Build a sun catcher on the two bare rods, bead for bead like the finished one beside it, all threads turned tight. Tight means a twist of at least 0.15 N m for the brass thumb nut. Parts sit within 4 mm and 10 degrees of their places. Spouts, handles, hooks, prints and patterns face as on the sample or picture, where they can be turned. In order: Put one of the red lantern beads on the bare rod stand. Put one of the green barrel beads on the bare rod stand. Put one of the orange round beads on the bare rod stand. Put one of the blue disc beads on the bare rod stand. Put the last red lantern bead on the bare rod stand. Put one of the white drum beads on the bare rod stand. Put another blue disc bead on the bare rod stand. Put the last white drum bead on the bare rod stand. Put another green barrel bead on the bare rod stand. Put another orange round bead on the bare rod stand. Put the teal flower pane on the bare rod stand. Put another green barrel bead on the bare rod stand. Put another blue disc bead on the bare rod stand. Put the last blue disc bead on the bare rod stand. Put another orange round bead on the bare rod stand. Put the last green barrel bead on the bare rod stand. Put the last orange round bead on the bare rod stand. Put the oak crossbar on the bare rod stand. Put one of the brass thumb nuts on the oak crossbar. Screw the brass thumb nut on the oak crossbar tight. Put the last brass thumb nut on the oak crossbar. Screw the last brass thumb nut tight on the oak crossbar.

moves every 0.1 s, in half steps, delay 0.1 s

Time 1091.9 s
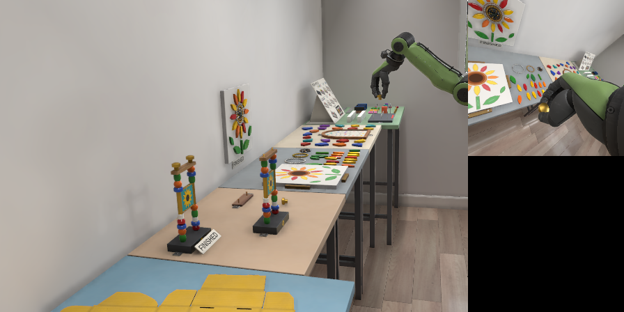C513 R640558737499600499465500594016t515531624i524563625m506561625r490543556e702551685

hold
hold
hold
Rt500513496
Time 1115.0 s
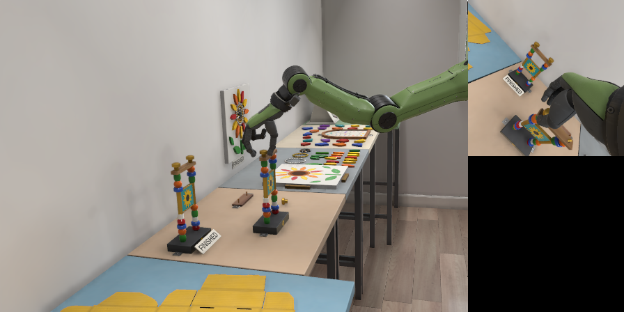C513 R514575597502598517400500508032t515523625i524570625m506570626r490540566e602556607

R507498505522474499500
R506500506519476501500
R502498503512484500500
hold
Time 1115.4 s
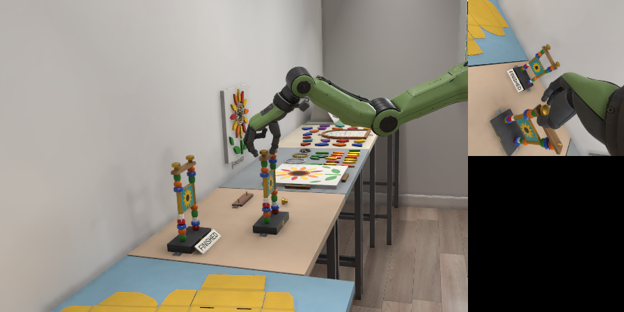C513 R515575598498595530400500493032t515523625i524570625m506570626r490540566e603558608

hold
R502500499500500500500
hold
Rt500506500i500496500m500494500
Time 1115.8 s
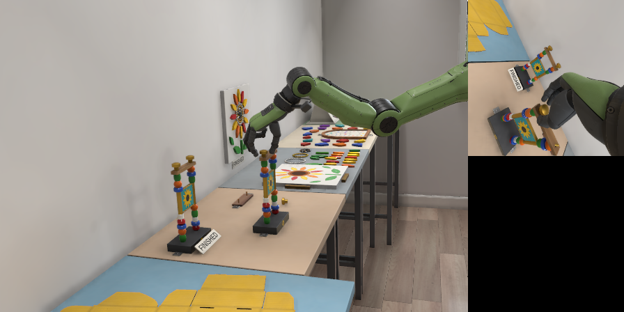C513 R515575598497595531400500491032t515523625i524570625m506570626r490540566e603558608

hold
Ri500496500m500494500
Rt500505500i500496500m500494500
Rt500500499i500496501m500494500
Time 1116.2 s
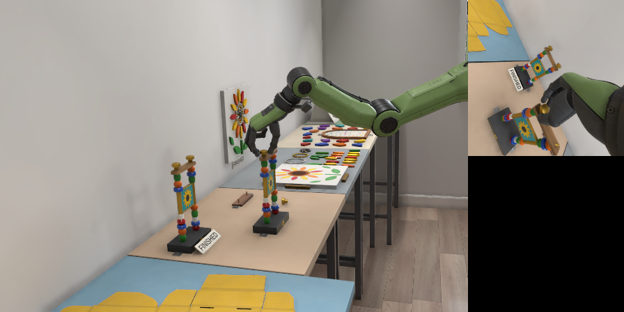C513 R515575598497595531400500491022t515528625i524566625m506564626r490540566e603558608

Ri500496500m500499499
Rt500499500i500495500m500500499
Ri500494500
Rt500506499i500497499m500495499
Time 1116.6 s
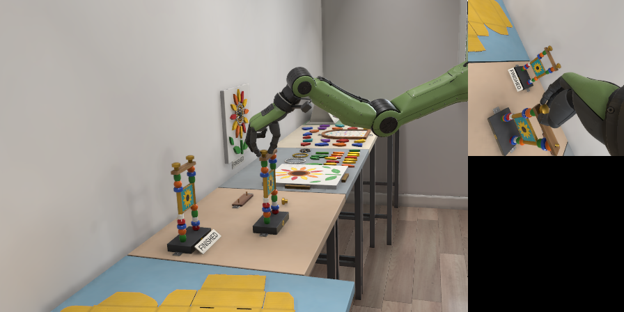C513 R515575598497595531400500491020t515527624i524562626m506564626r490540566e603558608

Rt501517495i498492496m500490496r500501498
Rt503527490i497487494m499485493r500500497
Rt502524491i498488495m499487494r500500497
R501498502498502501500t501518494i499491497m499489496r500500497
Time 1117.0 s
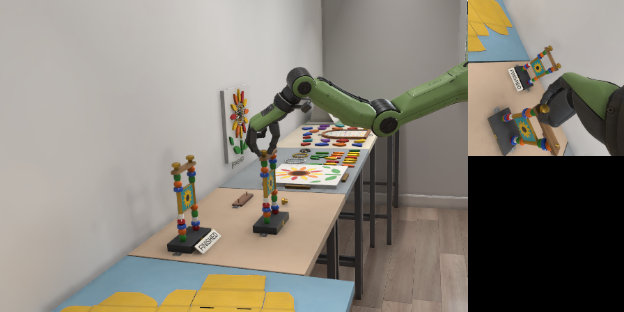C513 R515575598498595531400500491016t515530624i523560625m506562625r490540563e603558608

R499498503493512499500r500500497
R499498503486520499500r500500497
R500498504482526501500m500489495r500501497
R500498504482528501500t503519493r500501497
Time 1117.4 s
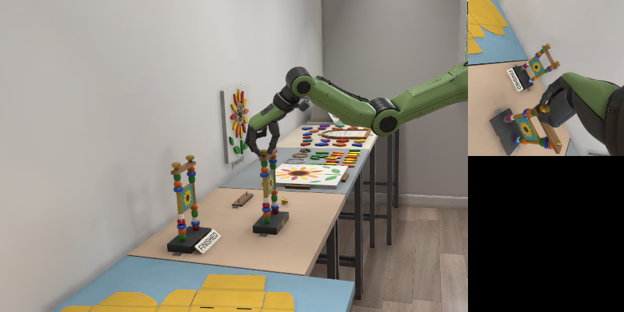C513 R515575598501597524400500501015t514530624i524559625m505562626r490540560e603557608

R501498506482528501500t504522492i498490496m500487494
R501498506483528503500t505525491i497489496m500486494r500501498
R501498506484528504500t506526490i497488496m500485493
R503498505484526504500i497489496m499485493r500501499
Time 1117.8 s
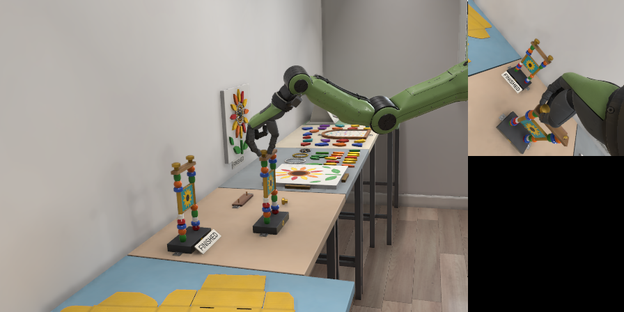C513 R515575598502599512402500520015t512530624i524559625m506562625r490542557e603556609

R503498505486524503500t507527490r500501499
R503498505488520502500
R503498505494512501500
Rt509527489
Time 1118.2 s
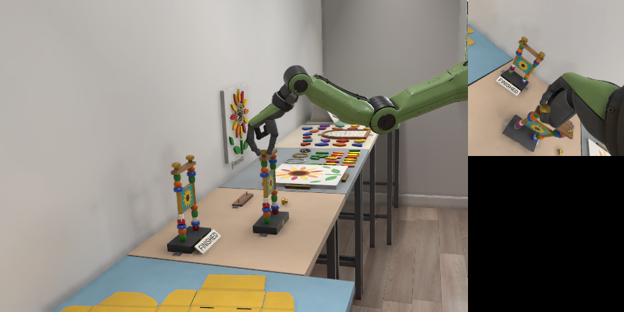C513 R515575598501600502406500534015t511531624i524558625m506562625r490543555e603556609

hold
hold
R502498503493512504500t510527489
R503498505488522507500
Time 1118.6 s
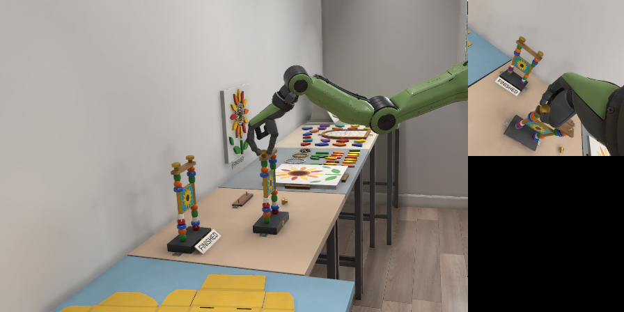C513 R515575598500600500407500537015t512531623i524559625m505562625r490543555e603556610

R503498505483528507500
R504498507483528507500
R506498506484528509500
R505500504485528511500t510527489i497488495
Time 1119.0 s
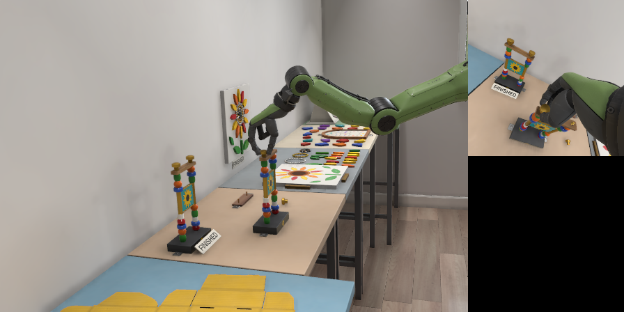C513 R515575599494599490416500554015t512531623i524559625m505562625r490543555e603558611

R505500504484528512500
R505500504486526512500
R505500504486524512500
R505500504489520509500
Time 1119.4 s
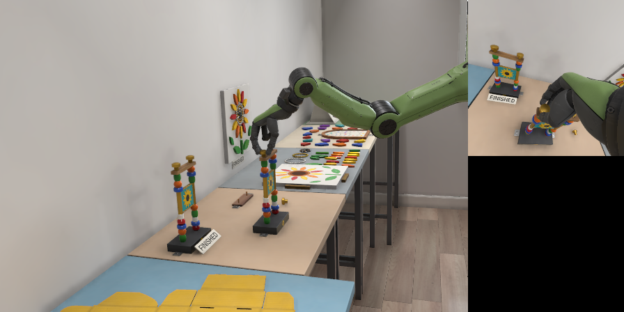C513 R515575599484597483426500567015t514531624i524560625m505562625r490543555e605561614

R504500503494512506500
hold
R503500501500502500500
hold
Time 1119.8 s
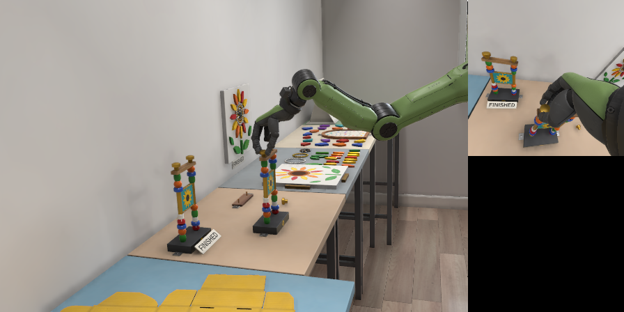C513 R515575599480596480430500572015t514531624i524560625m506562625r490543555e605562614

Rt507520493i498490496m500489495
R503498501t502507498i499496499m500496499
R503496501t500499500i500501500m500501500
Rt500498500i500502500m500502500
R502496499502498499500t500498500i500503500m500503500
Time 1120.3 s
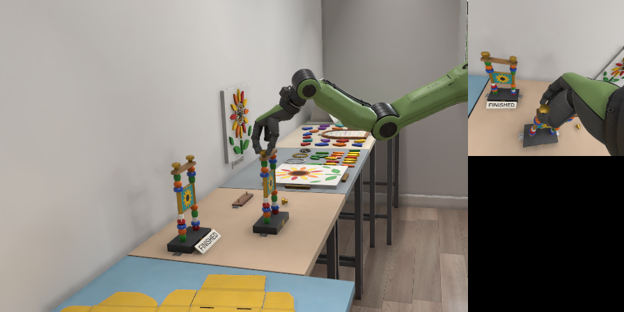C513 R515575599480596480431500572020t514528624i524563626m506564625r490543555e605562614

R501498497506488494500t500497500i500504500m500504500
R498502497514478488500t500494500i500508500m500506500r500498505
R497502495517470486500t501496500i500506500r500499505
R497500495517468486500r500499505
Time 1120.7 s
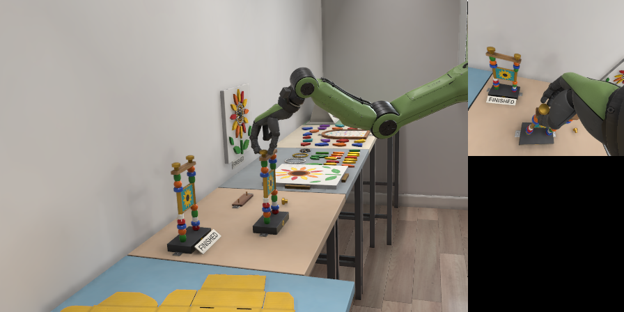C513 R515575599490599487420500560032t515523624i524570626m506570625r490541560e604560613

R498500497518466487500r500499506
R498498497519466489500
R498498497519466489500r500499504
R498500497520466491500
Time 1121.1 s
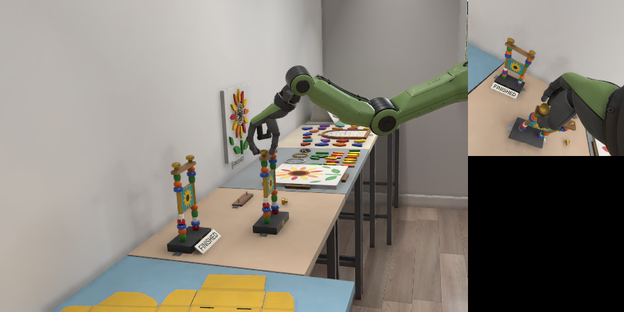C513 R515575599499600498409500542032t515523624i524570626m506570625r490540565e603557610

R499500498519466494500r500500501
R500500496519466494500
R500498496520466495500
R500500496520466495500
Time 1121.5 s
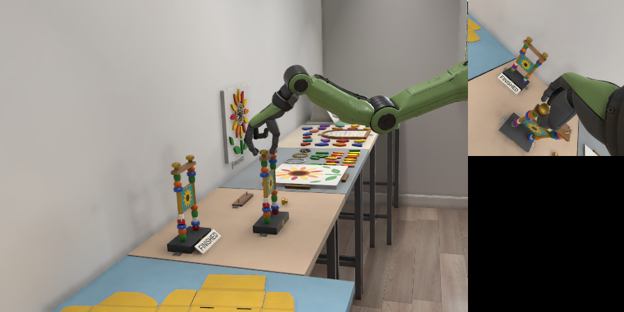C513 R515575599502599514401500516032t515523624i524570626m506570625r490540566e603556609

R501502497521468497500
R502500495520470498500
R503500496519474501500
R501500497514478501500
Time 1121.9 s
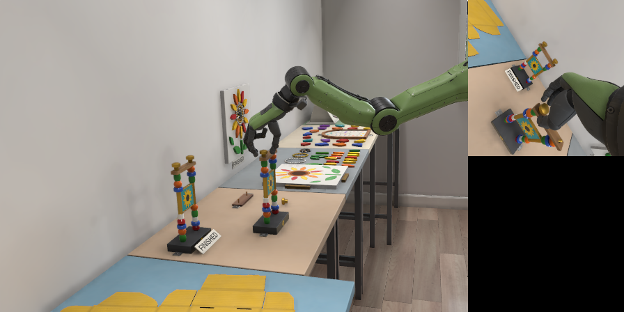C513 R515575599500596527400500497032t515523624i524570626m506570625r490540566e603557609

R502500499509488500500
hold
R500500500500500500500
hold
Rt500503501i500495500m501496501
Rt500504501i500494500
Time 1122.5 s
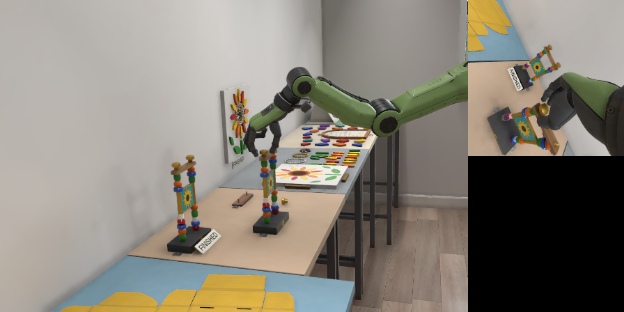C513 R515575599498595531400500492032t515523624i524570626m506570625r490540566e603558609

Rt500504500i500494500m500495500
Rt500506500i500494500m500494500
Rt500505500i500494500m500494500
Rt500505500i500499500m500494500
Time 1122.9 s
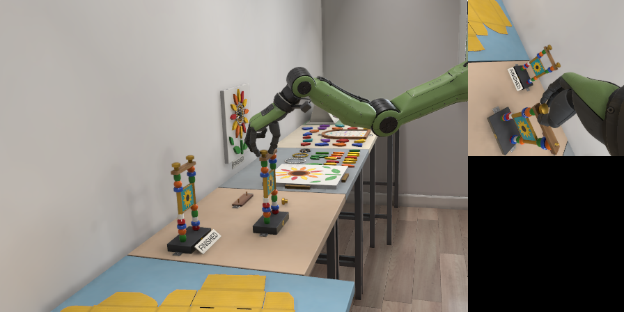C513 R515575599498595530400500492020t515528625i524563626m506563626r490540566e603558609

Rt500505498i499495498m500497498
Rt501517494i498490496m499492495r500500498
Rt502521493i498487496m499490495r500500497
Ri498488496r500500497
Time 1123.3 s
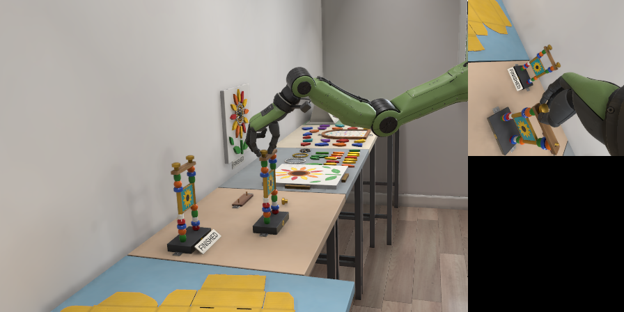C513 R515575599498595530400500492016t515530624i524561626m506561625r490540564e603558609

Rt502521493r500500497
R500498500493510499500i497488496m500490496r500500497
R499498503487520501500t502522493r500500497
R499498503482526501500t503523492r500500497
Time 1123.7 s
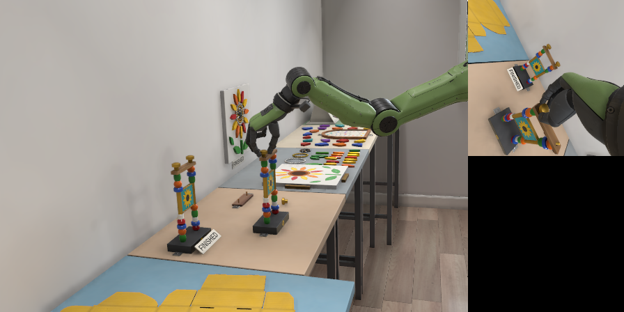C513 R515575599500597526400500498016t514530624i524561625m506561625r490540561e603557609

R500498504482526501500i498488496r500501497
R500498504482526501500t505525491i498487496m499489495
R500498504483528503500t506527489i498486495m499487494r500501498
R502498503483528503500t508529488i497486494r500501498
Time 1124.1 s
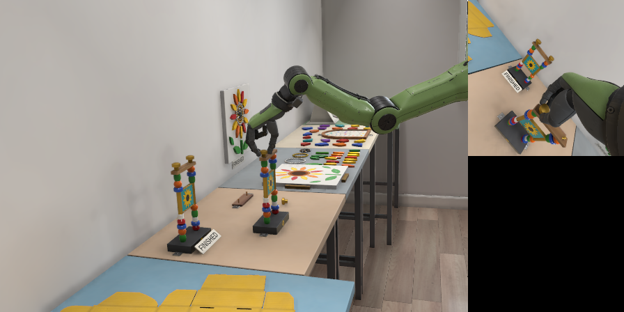C513 R515575599503599513401500517015t511530624i524560625m506561625r490541557e603556609

R502498503484526504500
R501498502487524505500i497486494m500487494r500501499
R502498503489520504500t510528489
R501498502492512502500
